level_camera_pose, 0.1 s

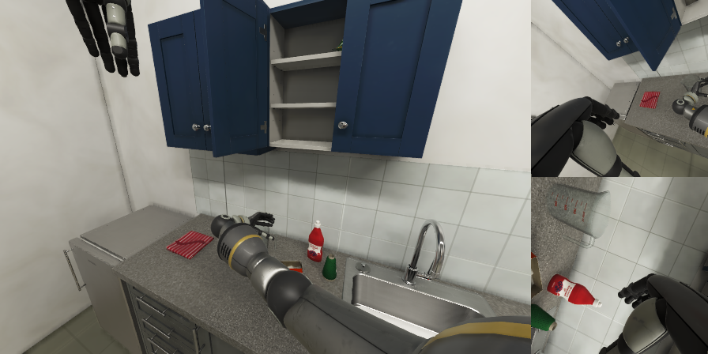R 21 415 623, 91 40 1, -1 -2 100, 79, tips 12 -6 104, 18 85 106, 3 85 105, -11 85 103, -23 83 88. L -168 -63 262, 0 100 0, 48 0 -88, 81, tips 13 10 103, 18 -89 104, 3 -89 105, -11 -90 102, -24 -88 86. Camera 1538, 0 31 95, 100 0 0
R505604406591540501499498600079t500500500i500500500m500500500r500500500l500500500 L458484316500600500548500412081t500500500i500500500m500500500r500500500l500500500

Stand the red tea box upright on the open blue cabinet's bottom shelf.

R506605406591541499502500600079l500502499 L458484315
